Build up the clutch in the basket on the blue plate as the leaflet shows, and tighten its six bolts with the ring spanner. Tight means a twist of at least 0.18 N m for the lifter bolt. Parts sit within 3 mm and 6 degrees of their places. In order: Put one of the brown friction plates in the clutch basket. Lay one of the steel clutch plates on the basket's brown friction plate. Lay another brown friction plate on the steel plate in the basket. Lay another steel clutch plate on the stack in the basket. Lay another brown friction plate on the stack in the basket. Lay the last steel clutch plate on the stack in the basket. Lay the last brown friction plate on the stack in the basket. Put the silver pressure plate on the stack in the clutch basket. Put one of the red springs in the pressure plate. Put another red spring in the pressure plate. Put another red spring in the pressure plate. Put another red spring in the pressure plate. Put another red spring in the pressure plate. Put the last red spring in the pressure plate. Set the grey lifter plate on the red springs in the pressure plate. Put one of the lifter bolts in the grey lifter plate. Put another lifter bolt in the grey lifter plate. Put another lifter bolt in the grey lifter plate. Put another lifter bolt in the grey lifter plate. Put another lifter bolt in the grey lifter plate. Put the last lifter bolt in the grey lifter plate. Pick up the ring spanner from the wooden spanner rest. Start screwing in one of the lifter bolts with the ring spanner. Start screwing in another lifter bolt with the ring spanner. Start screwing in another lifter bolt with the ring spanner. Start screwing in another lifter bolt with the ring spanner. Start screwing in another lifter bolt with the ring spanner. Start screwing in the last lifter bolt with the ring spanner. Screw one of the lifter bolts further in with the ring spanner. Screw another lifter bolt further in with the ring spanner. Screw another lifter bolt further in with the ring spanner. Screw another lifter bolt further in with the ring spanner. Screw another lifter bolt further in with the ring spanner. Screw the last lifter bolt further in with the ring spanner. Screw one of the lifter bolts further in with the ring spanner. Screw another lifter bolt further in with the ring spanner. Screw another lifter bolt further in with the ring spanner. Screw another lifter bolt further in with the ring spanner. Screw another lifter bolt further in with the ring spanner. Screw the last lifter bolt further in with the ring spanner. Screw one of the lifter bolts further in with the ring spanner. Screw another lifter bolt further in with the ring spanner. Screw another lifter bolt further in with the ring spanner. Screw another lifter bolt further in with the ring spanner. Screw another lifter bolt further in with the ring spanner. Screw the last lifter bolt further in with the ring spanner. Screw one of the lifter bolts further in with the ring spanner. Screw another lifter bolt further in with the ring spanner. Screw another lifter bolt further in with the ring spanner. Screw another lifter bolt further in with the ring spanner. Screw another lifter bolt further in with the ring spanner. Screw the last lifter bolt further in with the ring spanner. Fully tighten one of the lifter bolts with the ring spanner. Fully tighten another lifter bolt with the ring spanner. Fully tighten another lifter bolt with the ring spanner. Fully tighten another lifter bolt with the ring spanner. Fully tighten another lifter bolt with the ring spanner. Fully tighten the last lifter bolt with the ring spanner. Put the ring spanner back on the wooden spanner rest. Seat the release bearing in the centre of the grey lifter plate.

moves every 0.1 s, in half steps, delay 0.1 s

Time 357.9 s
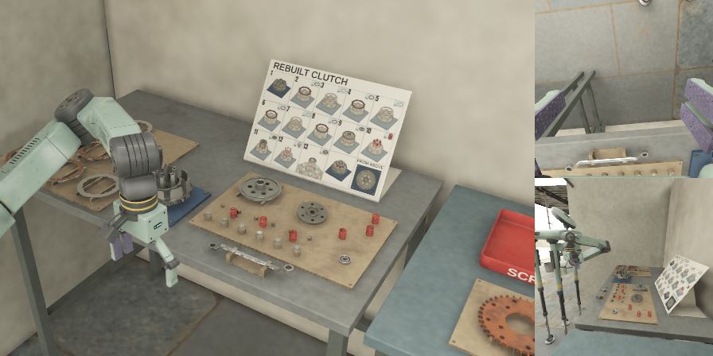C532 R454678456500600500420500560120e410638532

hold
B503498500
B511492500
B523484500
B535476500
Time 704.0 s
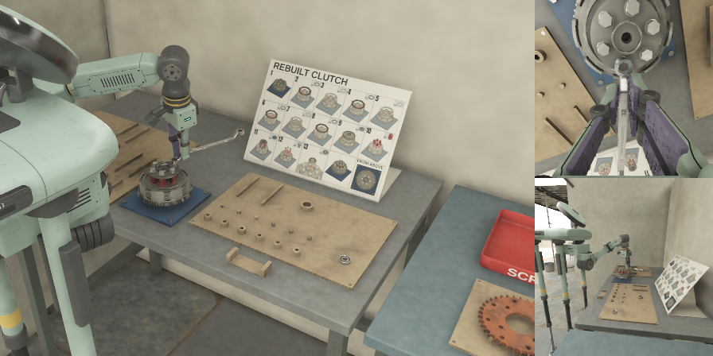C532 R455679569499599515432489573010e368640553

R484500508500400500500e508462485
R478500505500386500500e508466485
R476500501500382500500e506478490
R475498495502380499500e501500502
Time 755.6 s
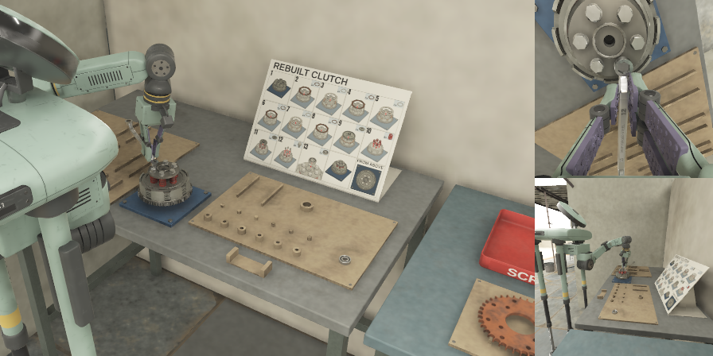C532 R436681572484599504410487458010e361640547

R528500497499616498500e497512504
R526500493499614498500e492510497
R522500491500598500500e491516500
R515498490500572500500e493520504
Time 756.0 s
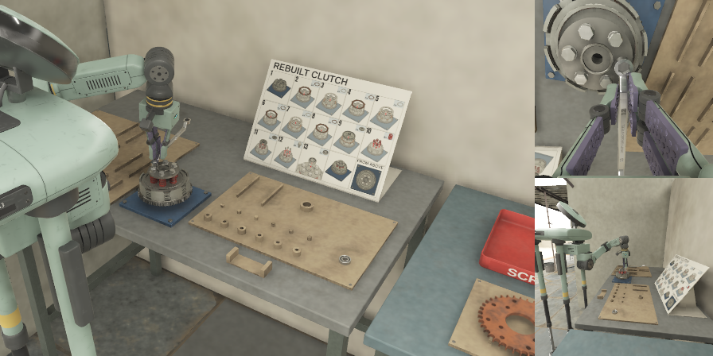C532 R441681572492599515407487535010e360642547

R512498492499558498500e489504492
R509498491499548498500e490498489
R507498492500536500500e493500495
R504500495500524500500
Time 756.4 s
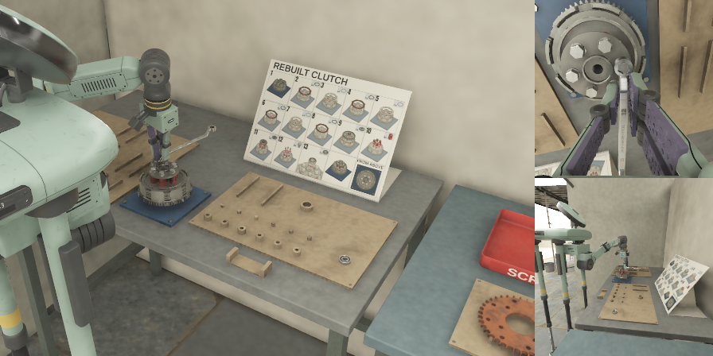C532 R443681570498599517426487567010e358643546

R503500496
hold
hold
R502500499500498500500
R500498500500494500500
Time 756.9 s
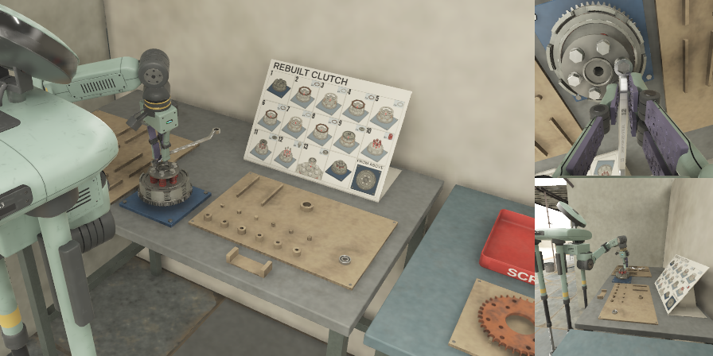C532 R443681570499599517431487571010e358644546

R500490500499494498500
R500484500499492498500
R498486501500474500500
R495494503500450500500
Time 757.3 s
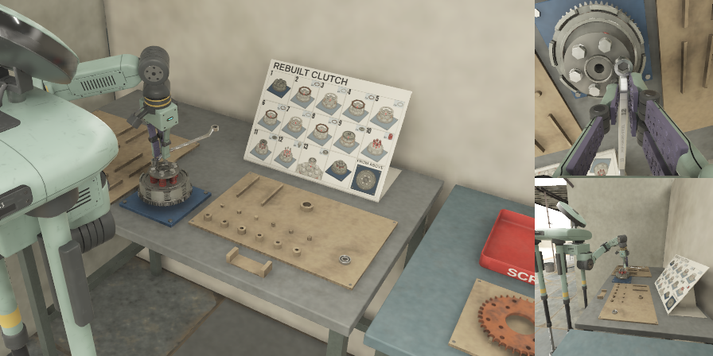C532 R443679570498599516427488567010e358643546

R488498504500422500500e512472494
R485498501502398499500e515484503
R482500496500388500500e514490506
R480500492500386500500e510498506
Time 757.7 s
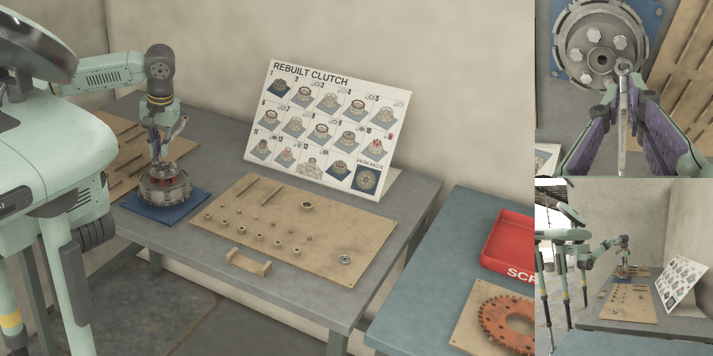C532 R441679570489599512402487513010e360637545

R480498488500386500500e504500503
R482498482502382499500e500502500
R486498478500382500500e494500496
R488500472500384500500e490504494
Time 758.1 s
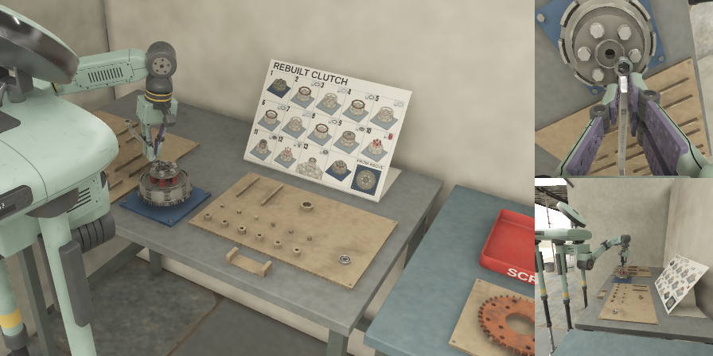C532 R437679568484599500423488437010e361637545

R491500469500384500500e484502486
R494500467500384500500e480504483
R501498466500384500500e481506485
R505500466498384501500e478502480
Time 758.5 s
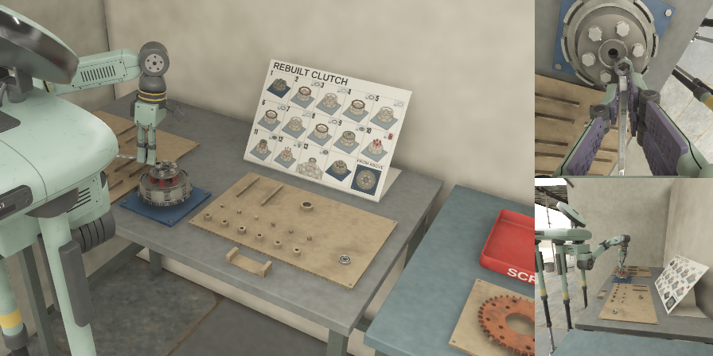C532 R435679561489599488494487401010e358638543

R512500467498384501500e479506481
R515500468498384501500e478506480
R519500472500384500500e480504479
R523498475500384500500e483502480
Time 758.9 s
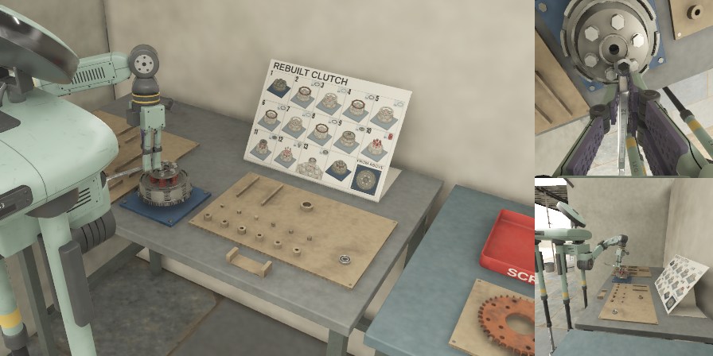C532 R438679554502599483569487429010e353639539

R527498477498384501500e486500482
R529500483498386501500e493500490
R532500488498382505500e508492503
R534498496497384511500e525490523
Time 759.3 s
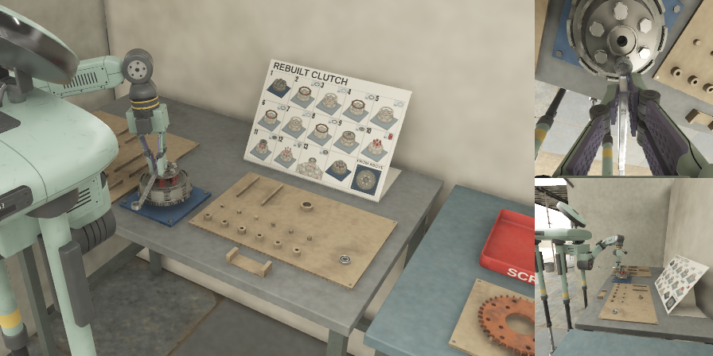C532 R444679550513599490599488503010e350639535

R532498506492384515500e536496540
R528500515489386514500e538504543
R519502519489406513500e532512540
R511504517488432511500e524502524
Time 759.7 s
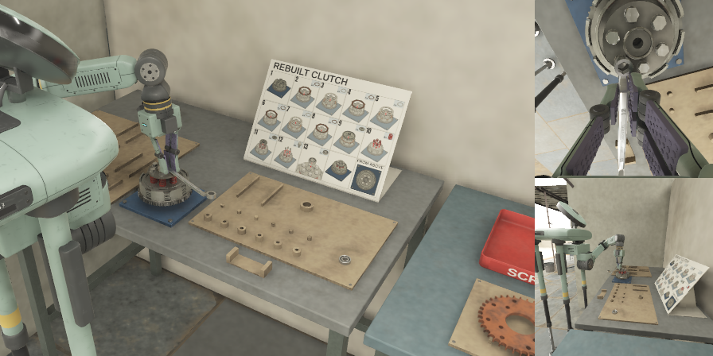C532 R450679552509599494567499574010e356638541

R505506511492462506500e511496508
R502506504
R497502495501498497500
R494502492504500495500
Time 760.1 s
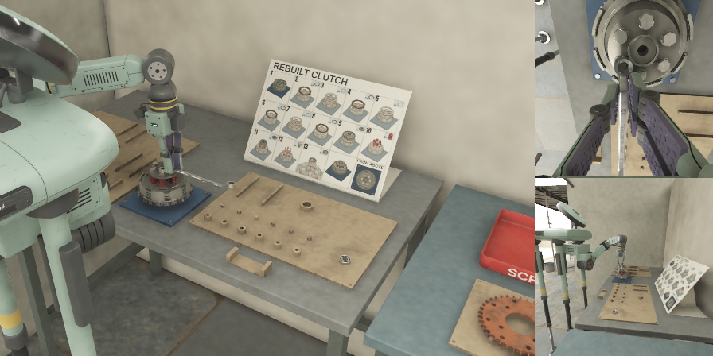C532 R451680553506599491548504588010e360638544

R493502490517500489500
R495504491528500484500
R498500492522500486500
hold
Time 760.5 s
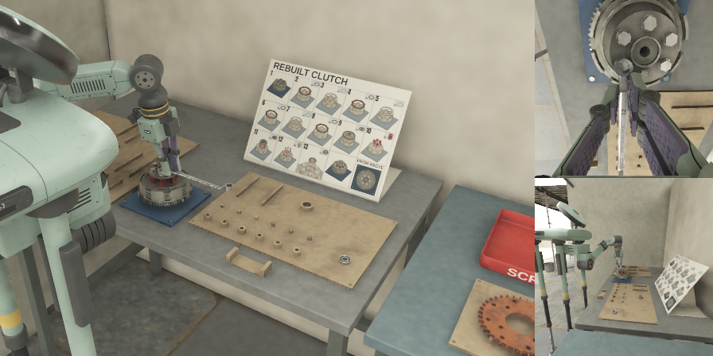C532 R450681552514599506547488587010e354639539

R501498497497500499500
hold
R499500498497504499500
R495500496497524499500
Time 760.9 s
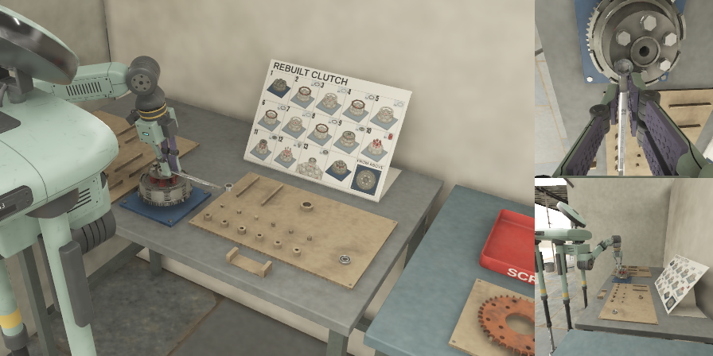C532 R450681552515599507547487587010e352640538

R489502492497552499500
R481502489500584500500e499574537
R477502490500606500500e509584545
R473500496498616501500e514572540
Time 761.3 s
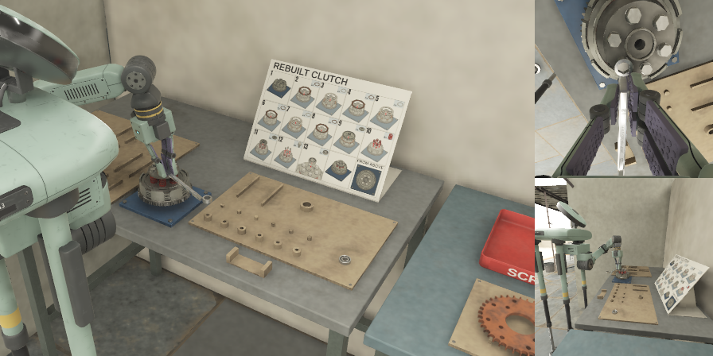C532 R447681550517598500580486558010e352649542

R473500500499618503500e505522513
R474500507501616502500e499470489
R477500512503616501500e499448480
R480500517503616501500e507448487
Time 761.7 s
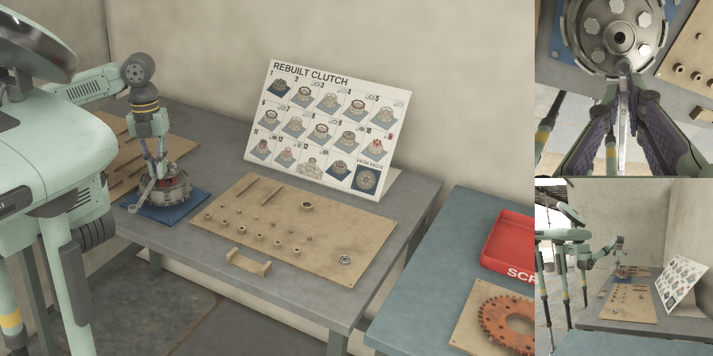C532 R442681550509598485594486469010e353653545

R482500523503620501500e515450494
R488498524503622501500e523452502
R494500528504624498500e528460506
R499500530504622498500e528468510
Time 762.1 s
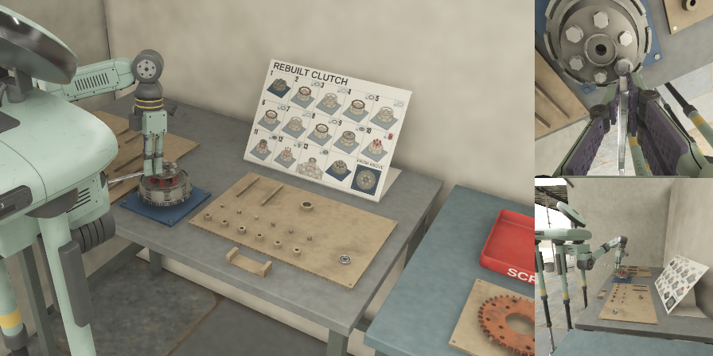C532 R438681553496598483548487413010e355646545

R506500529501622497500e530484518
R512498528502624499500e530486518
R516498523501624497500e525480510
R519498519503624496500e521480505
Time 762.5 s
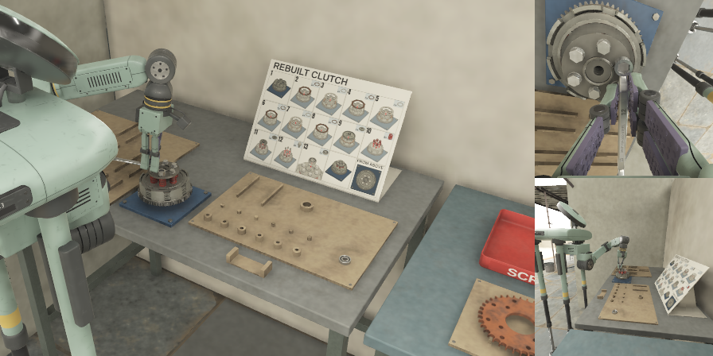C532 R439681558484598491465486408010e361642548

R522498516501624497500e516494510
R526498511499622498500e511496508
R528498506499622498500e507502505
R527498500499622498500e503508505
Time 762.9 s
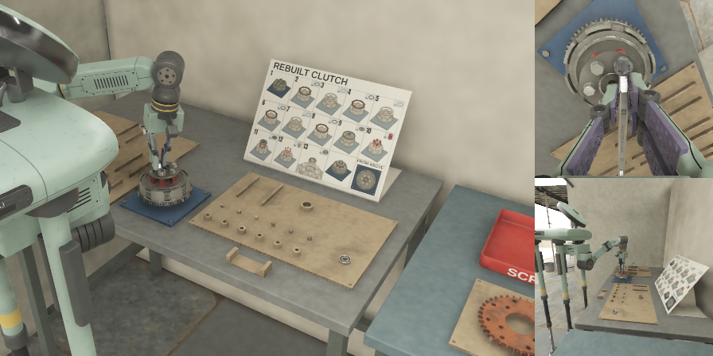C532 R443681562484599506406487469010e364640549

R527498495499620498500e496510502
R522500491500602500500e494510501
R518498491500580500500e496518506
R513500491499560498500e494506496
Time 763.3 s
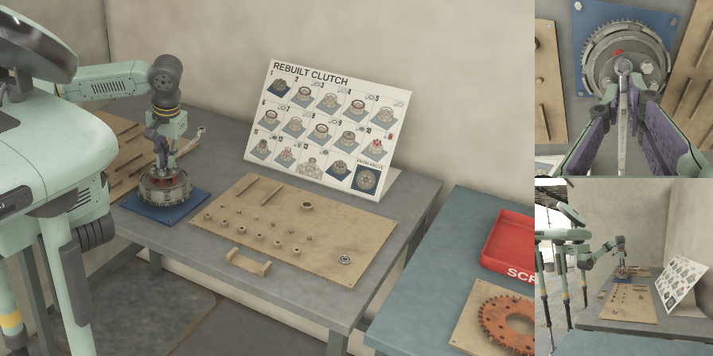C532 R448681561493599516411487544010e364641550

R509498491499550498500e490496489
R507498492499538498500e492500493
R504498495500526500500
R503498496
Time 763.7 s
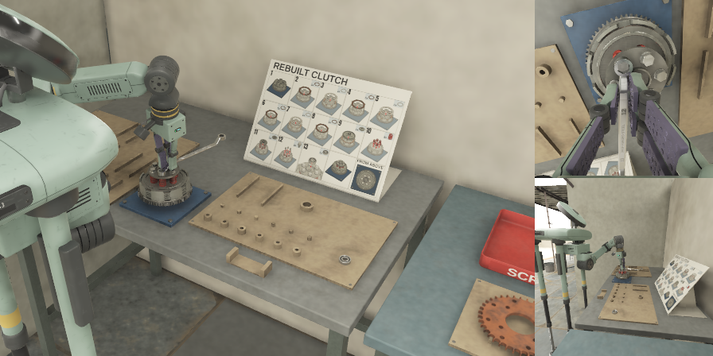C532 R449681560498599517428487569010e362642549

hold
hold
R502498499500498500500
R500498500500492500500
R500490500
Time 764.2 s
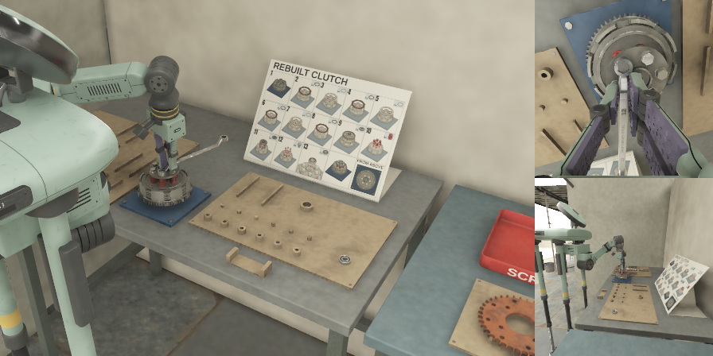C532 R449681560498599517429487569010e362642549

R500484500499492498500
R498486505499474498500
R493494513500450500500
R485498519500418500500e507468487
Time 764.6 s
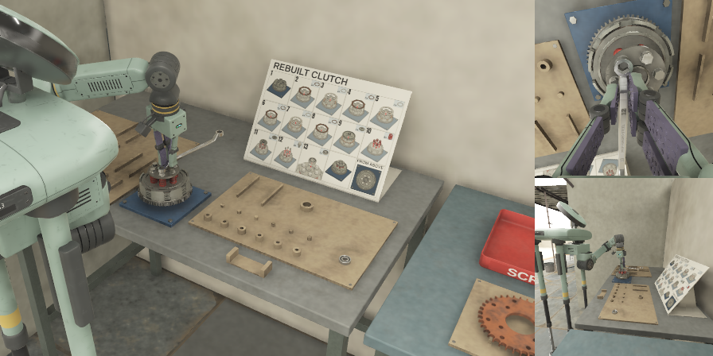C532 R449679560497599516421488560010e363640549

R478498523502394499500e508478494
R474498520502384499500e508488498
R473500514500382500500e505496502
R475500508500382500500e503500501
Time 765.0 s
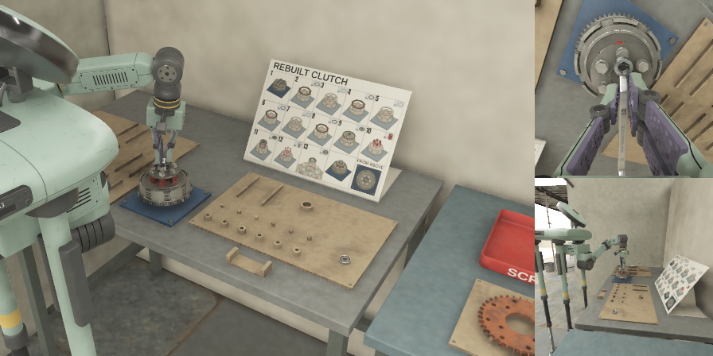C532 R444679564487599509401487490010e364636547

R477500503500382500500e498506501
R479500499501382502500e492506497
R482500496501382502500e486504491
R486500491501380502500e484506490
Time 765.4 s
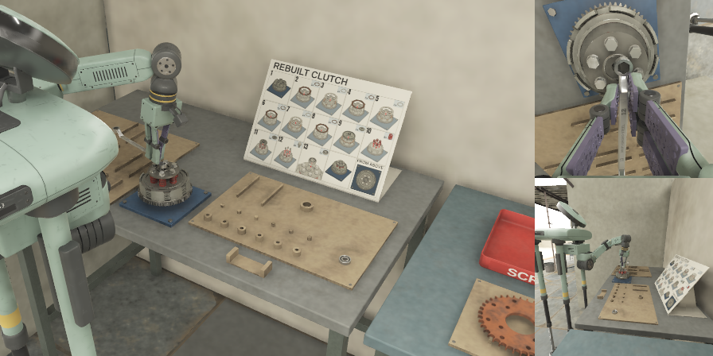C532 R440679565484599496442487419010e364636547

R492498488502380499500e477510487
R498498487500380500500e477504482
R503500487500380500500e477506482
R508500489501380502500e477510485
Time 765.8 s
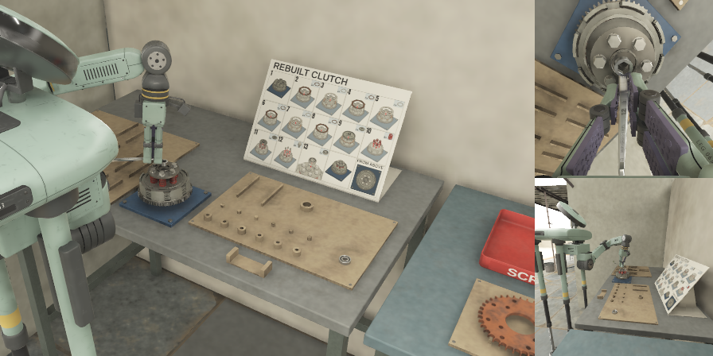C532 R438679563493599485522487403010e359638544

R512498489501378502500e477506482
R517498494500378500500e480506483
R521498498500380500500e481506485
R524500503499380498500e487498484
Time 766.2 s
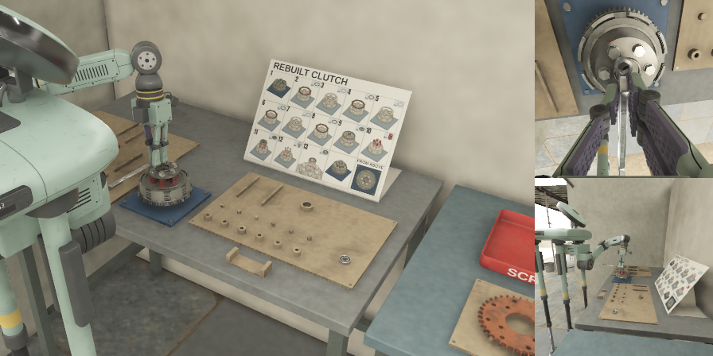C532 R441679561506599485588488455010e355639540

R524500508498382501500e492494488
R527500513496380506500e507494505
R531500520495380512500e525500527
R529500526491378514500e535498534
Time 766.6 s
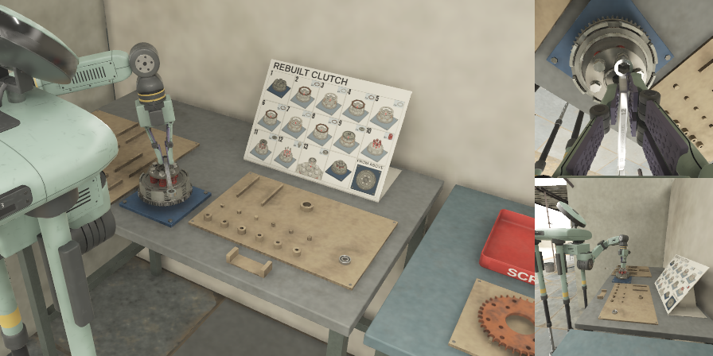C532 R447679563513599493593490536010e354638539

R522500525489384513500e533496530
R515500521488404511500e528504528
R509502518488428508500e522510525
R504506512491462505500e510510515
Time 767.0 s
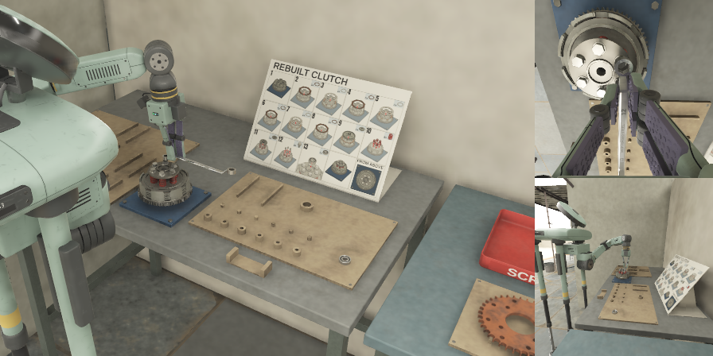C532 R451679568509599494544501590010e360638545

R501506502496486500500e500506504
R497504495502498499500
R495502491505500497500
R497502490518500491500
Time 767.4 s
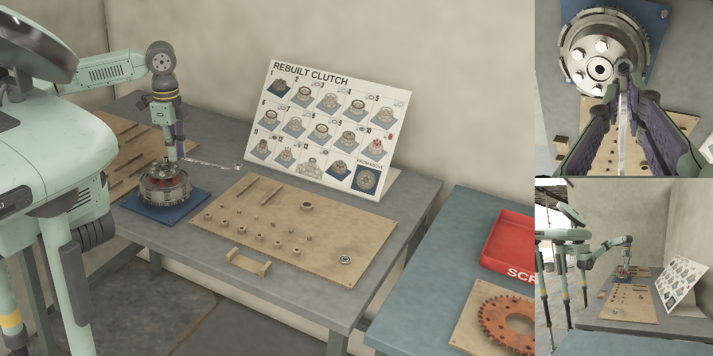C532 R451680568508599494533503594010e362639547

R497502490529500487500
R498500492522500491500
R500500496509500495500
hold
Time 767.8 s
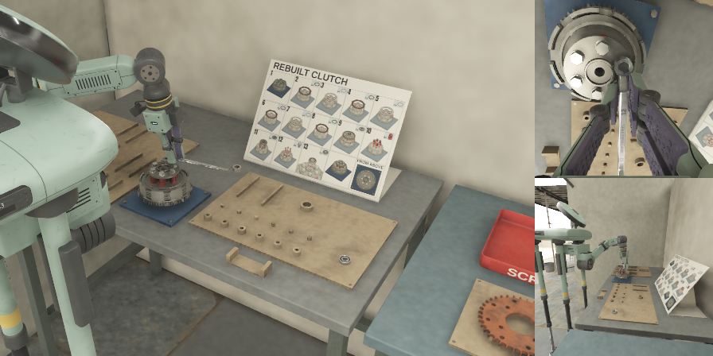C532 R450681567514599509533486593010e355639541

hold
R495500496497524499500
R490500489497552499500
R484502486497584499500e490568525
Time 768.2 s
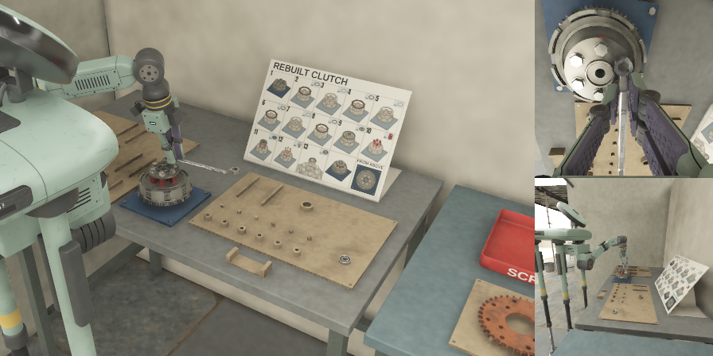C532 R450681566515599507543487589010e355641542

R477502487498606501500e500578534
R475502490499620503500e505566531
R473500496499622503500e501512506
R472500503501620502500e501478493
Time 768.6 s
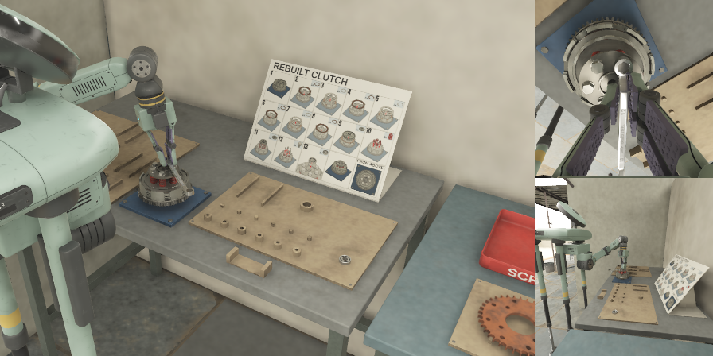C532 R446681563516598494593487535010e354655547

R474500507503620501500e504464491
R476500515503618501500e513464498
R481500519503620501500e518458500
R485500523503620501500e524458503
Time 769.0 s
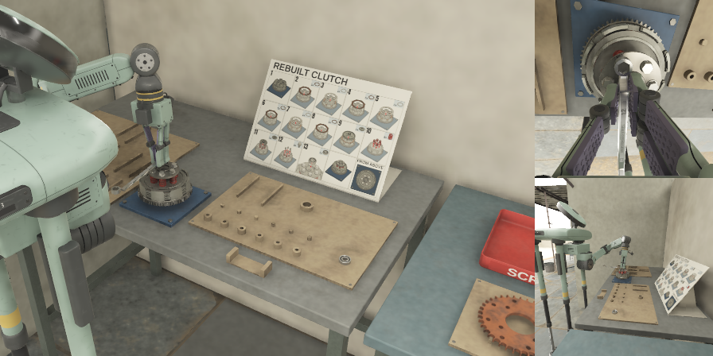C532 R441681564506598483587486453010e355650546

R489500526503624501500e528460506
R497500529502622499500e530476514
R501500529504622498500e528482515
R507500528504622498500e526480511
